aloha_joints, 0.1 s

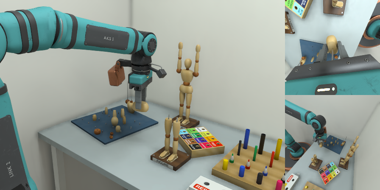R joints -2 -11 114 1 77 -108, 540 20 181, 0 1 -100, -94 -34 -1, 33. Camera -200 -627 577, 71 61 -34, 66 -75 2
[-0.035, -0.190, 1.983, 0.012, 1.345, -1.883, 0.30]

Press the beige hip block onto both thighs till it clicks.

[0.085, -0.185, 1.938, 0.000, 1.390, -1.826, 0.21]
